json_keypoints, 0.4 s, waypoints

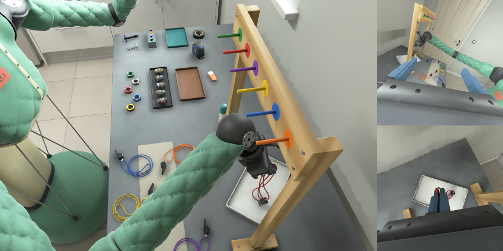R 954 -303 175, 57 -2 -82, -2 -100 0, 2. L 618 189 440, 18 -97 -16, -96 -20 18, 110. Camera 730 -653 833, 0 61 -79, 100 -1 -1
{"right": {"points": [886.4, -301.5, 273.7, 954.7, -292.4, 174.8, 954.2, -314.4, 174.9]}, "left": {"points": [596.5, 305.9, 458.9, 555.0, 176.1, 451.7, 680.2, 202.5, 428.5]}}

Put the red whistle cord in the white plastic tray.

{"right": {"points": [937.2, -214.0, 211.7, 998.7, -205.8, 108.5, 998.2, -226.1, 108.6]}, "left": {"points": [596.5, 307.3, 458.5, 555.1, 177.5, 451.4, 680.3, 203.9, 428.3]}}
